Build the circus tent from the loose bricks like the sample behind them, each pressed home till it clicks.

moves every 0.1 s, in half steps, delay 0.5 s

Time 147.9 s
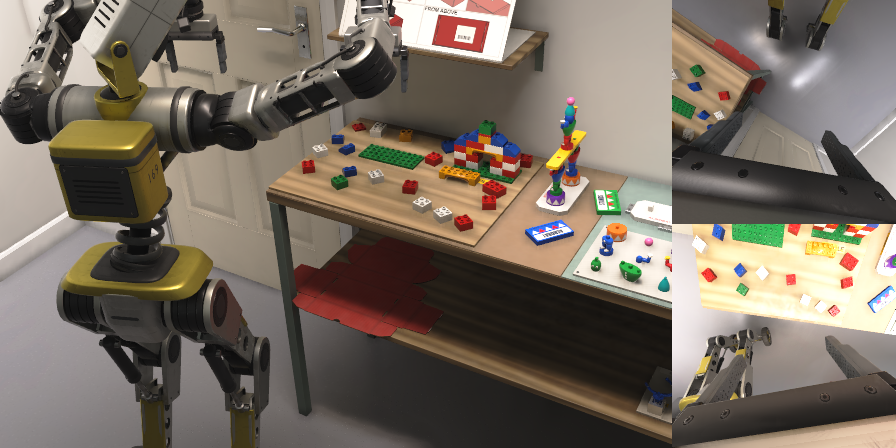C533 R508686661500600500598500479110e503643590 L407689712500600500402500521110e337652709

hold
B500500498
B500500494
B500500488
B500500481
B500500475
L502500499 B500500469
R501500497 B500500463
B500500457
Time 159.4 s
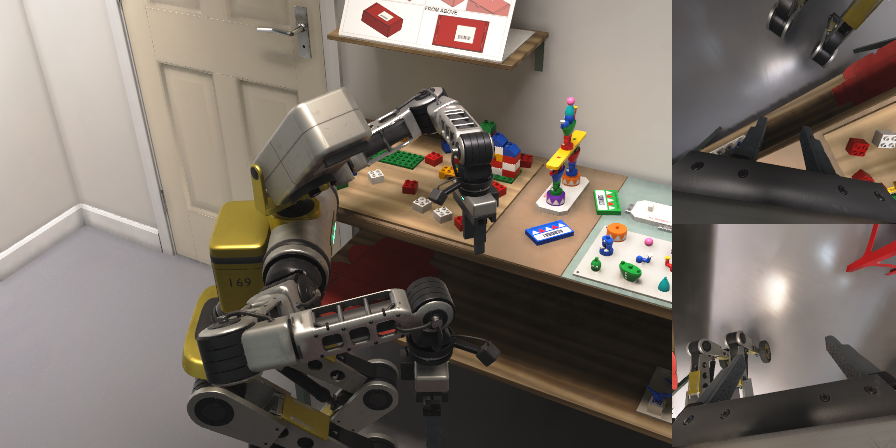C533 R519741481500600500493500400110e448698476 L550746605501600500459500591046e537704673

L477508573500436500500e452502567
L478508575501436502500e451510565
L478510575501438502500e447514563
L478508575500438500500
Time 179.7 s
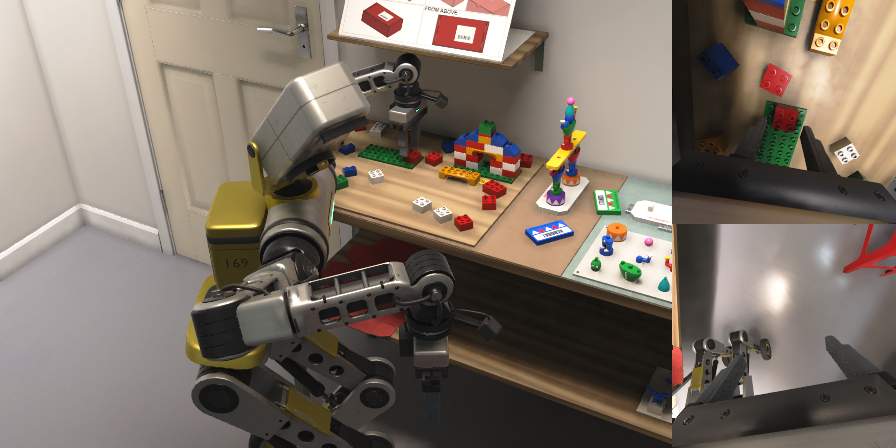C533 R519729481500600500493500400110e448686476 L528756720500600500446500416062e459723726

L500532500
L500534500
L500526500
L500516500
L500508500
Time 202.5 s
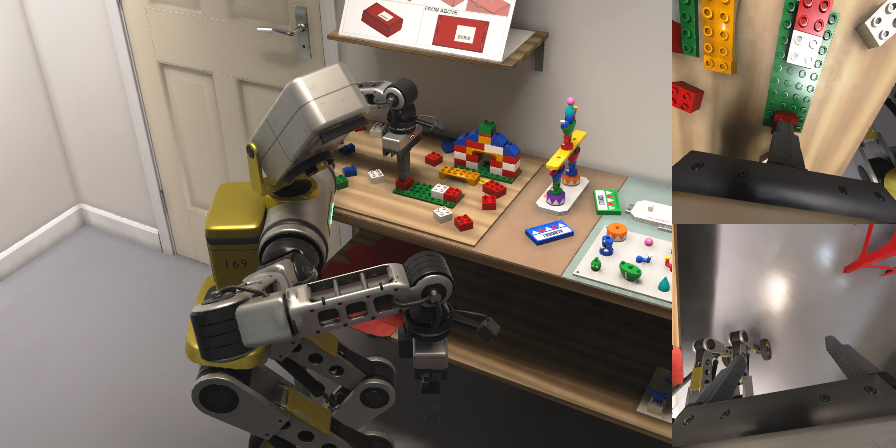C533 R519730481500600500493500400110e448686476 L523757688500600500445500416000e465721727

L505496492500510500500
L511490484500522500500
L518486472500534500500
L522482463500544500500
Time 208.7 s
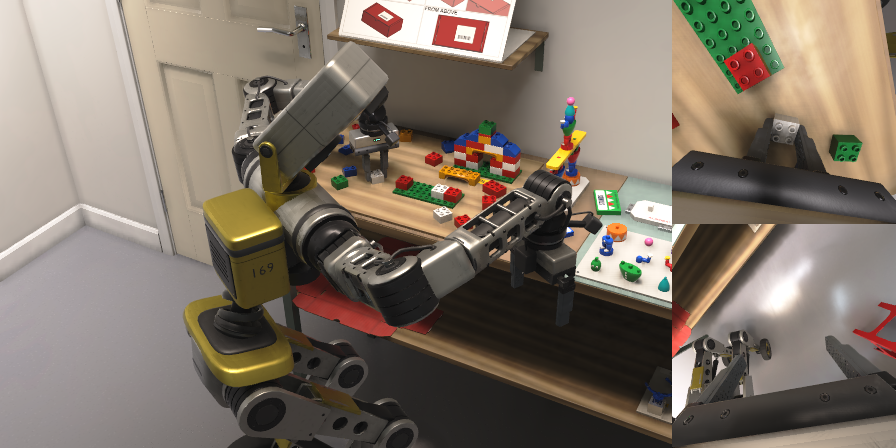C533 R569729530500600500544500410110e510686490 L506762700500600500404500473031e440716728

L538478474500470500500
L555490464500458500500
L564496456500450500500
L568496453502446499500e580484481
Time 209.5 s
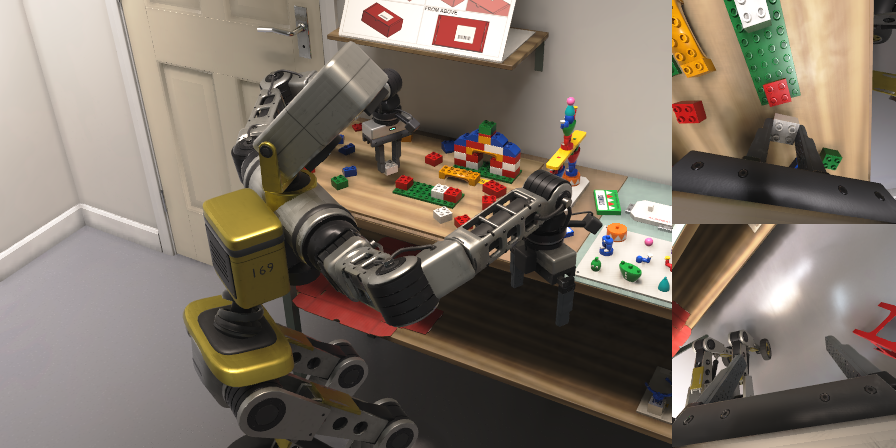C533 R569729530500600500544500410110e510686490 L517753692499600500417499444031e456712726

L507524496499490498500
L497526502
L495518503
hold
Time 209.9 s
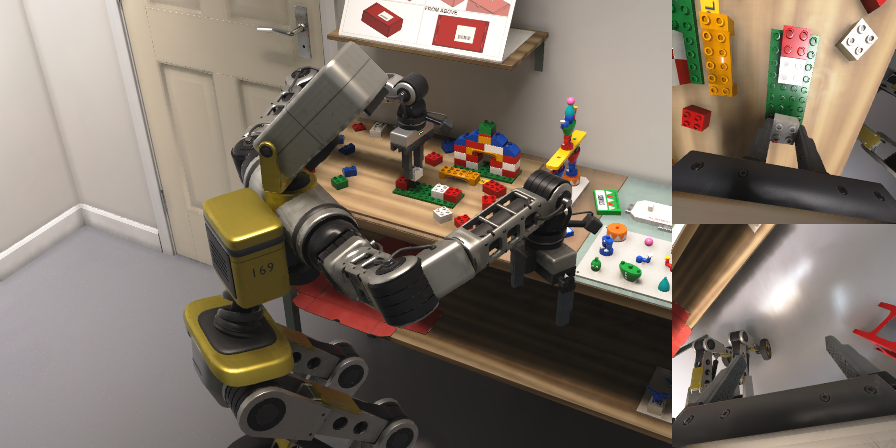C533 R569729530500600500544500410110e510686490 L530753684499600500441500419031e469709721

L498500501
hold
hold
hold
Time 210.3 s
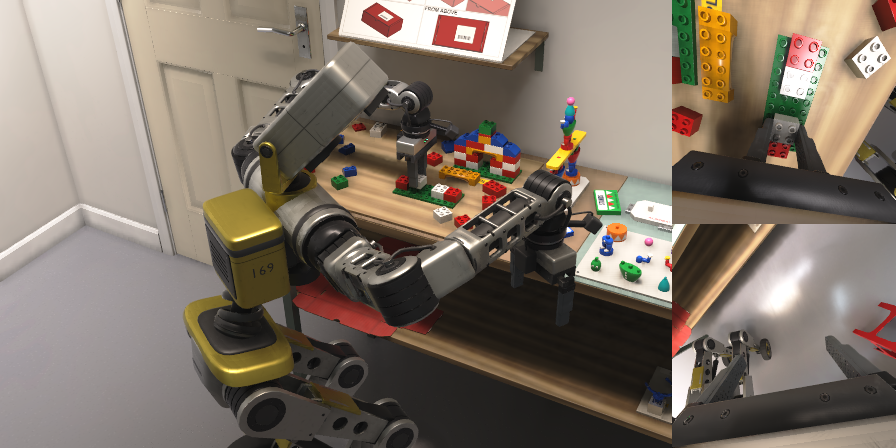C533 R569729530500600500545500410110e510686490 L530758683500600500445500416031e469711722

hold
L498508501
L496514500
L494512501
L495506503
L498506501
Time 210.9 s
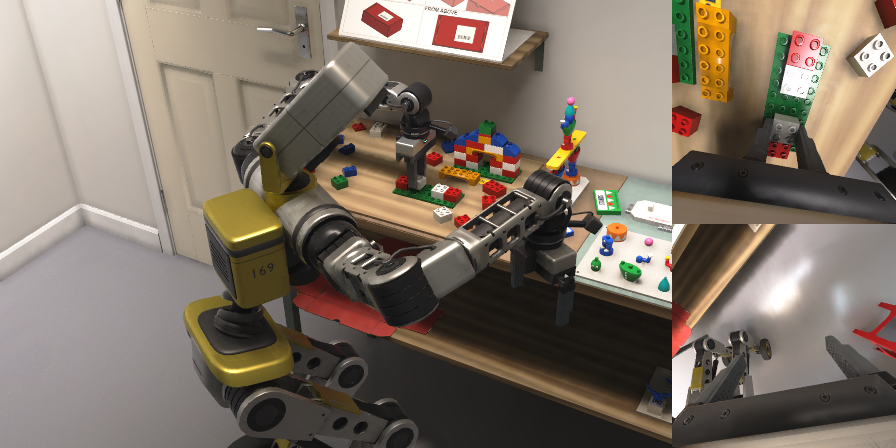C533 R569729530500600500544500410110e510686490 L530758684500600500445500416031e469711722

L500508500
hold
L500504500501500502510
hold
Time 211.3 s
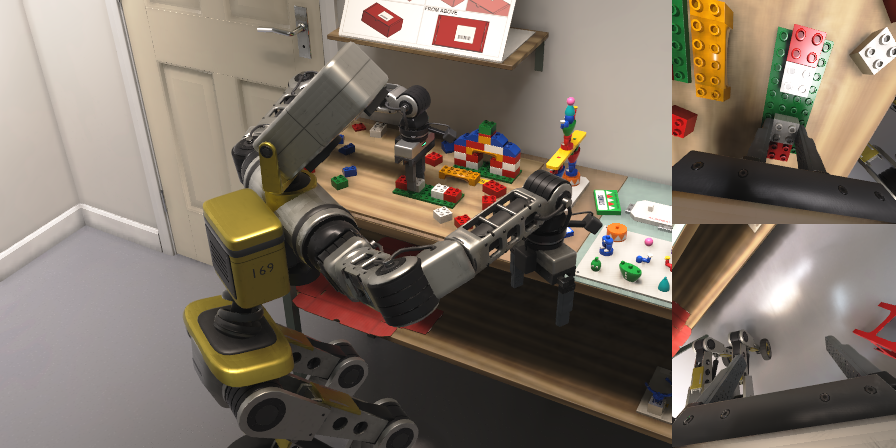C533 R569729530500600500544500410110e510686490 L529760684500600499445500416031e468712722

hold
L502498499
L502494499
L500474500
L500458500
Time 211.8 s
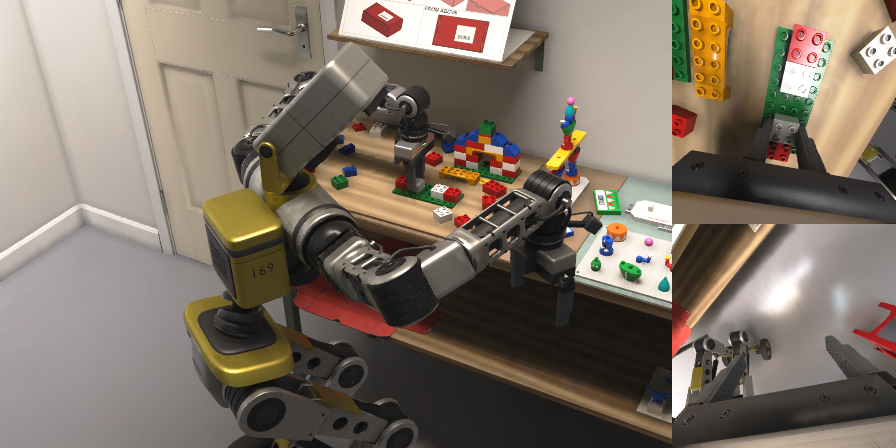C533 R569729530500600500545500410110e510686490 L529761684500600500445500416041e468712722

L500468500
hold
L500500500
L500502500500500500460
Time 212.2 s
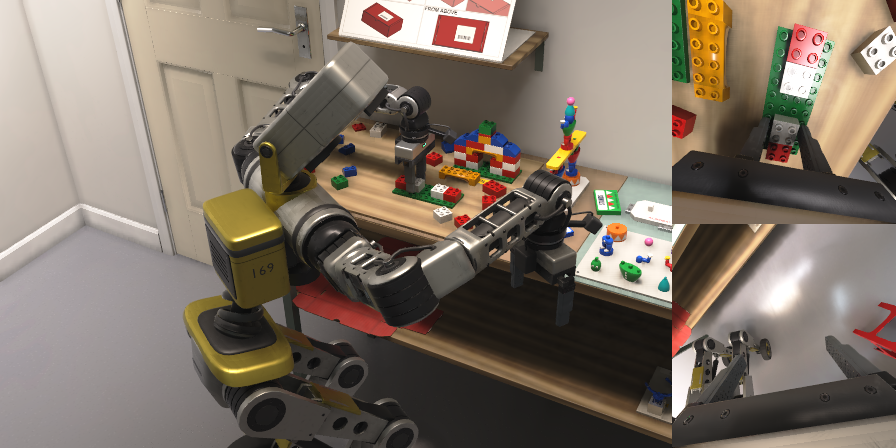C533 R569729530500600500545500410110e510686490 L529760684500600500445500416041e469711722

hold
L500500500
hold
L500502500
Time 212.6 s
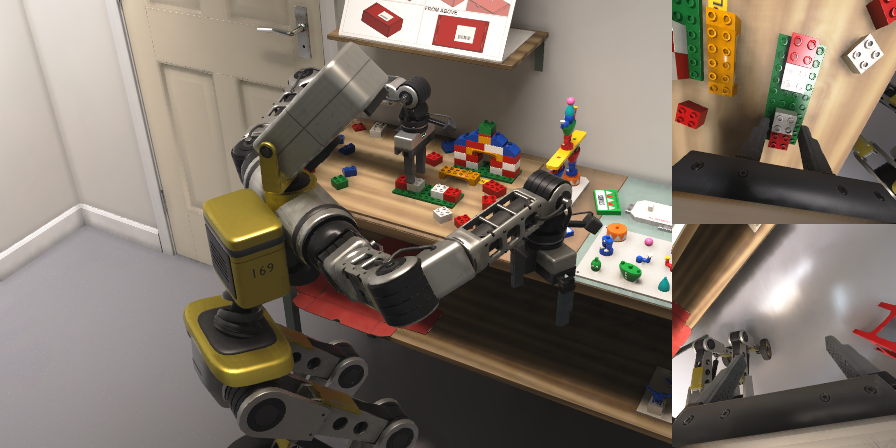C533 R569729530500600500544500410110e510686490 L529754684500600500445500416041e469709722

L500512500
L500522500
L500524500
L500528500
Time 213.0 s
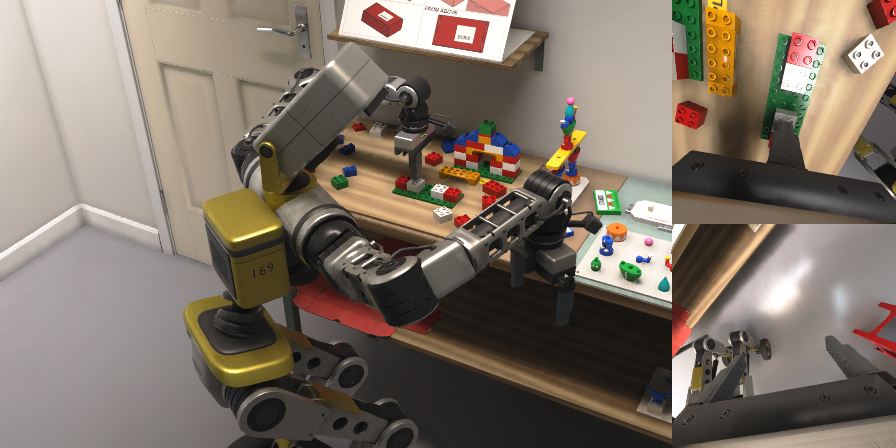C533 R569729530500600500544500410110e510686490 L529754684500600500445500416000e469709722

L500526500
L500522500
L500508500
L500492500
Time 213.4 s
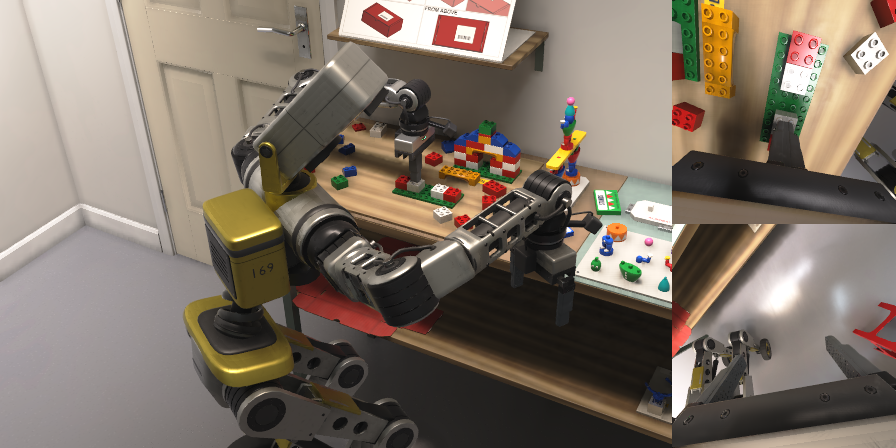C533 R569729530500600500544500410110e510686490 L529757684500600500445500416000e469711722

L500488500
hold
hold
hold
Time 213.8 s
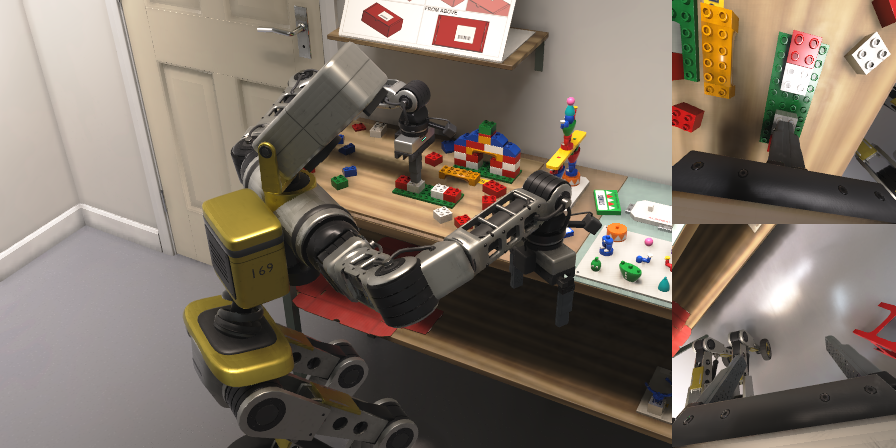C533 R569729530500600500545500410110e510686490 L529757684500600500445500416000e469711722

L483500515500492500540
L464500534500482500540
L445500553500472500540
L431500564500466500516
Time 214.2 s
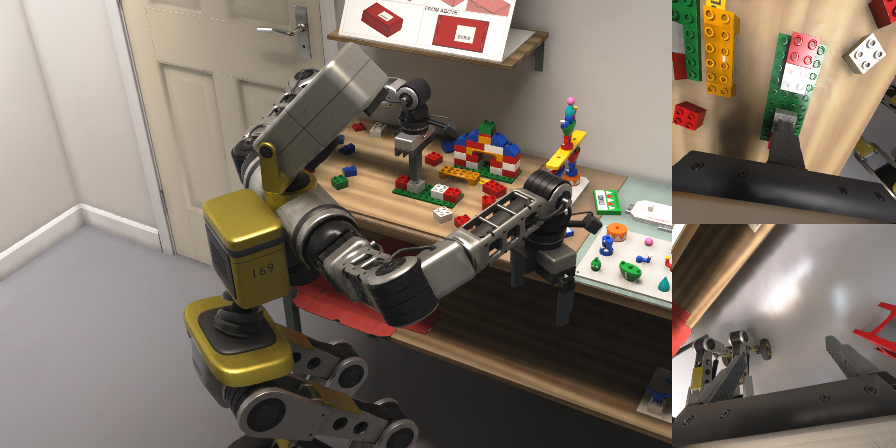C533 R569729530500600500544500410110e510686490 L529755684500600500445500416000e469710722

L424500571500464500500e397504519
L420500573500464500500
L420502573500464500500
L423500573500462500500
